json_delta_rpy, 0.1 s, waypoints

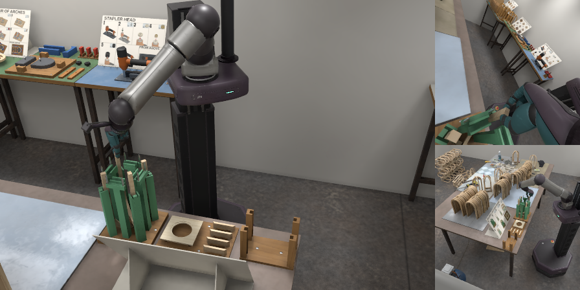R 305 -366 286, -1 0 -100, -99 -17 1, 3, tips 15 33 124, 16 58 125, 7 45 62, -10 43 56, -22 42 51. Base. Camera 1538 -387 1086, -80 24 -55, 30 95 -2

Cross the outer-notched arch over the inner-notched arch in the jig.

{"arm": {"position": {"x": 0.0, "y": -0.2, "z": -20.3}, "rotation": {"roll": 0.0, "pitch": -0.1, "yaw": 0.0}, "grip": 0.00, "thumb": {"thumb_x": 2.7, "thumb_y": 27.3, "thumb_z": -11.6}, "index": {"index_x": 4.9, "index_y": -27.2, "index_z": -13.1}, "middle": {"middle_x": 0.0, "middle_y": 0.0, "middle_z": -0.1}, "ring": {"ring_x": -0.1, "ring_y": 0.2, "ring_z": -0.2}, "little": {"little_x": 0.4, "little_y": 0.1, "little_z": 0.1}}, "base": {"forward": 0.7, "left": 0.1, "turn_left": 0.0}}
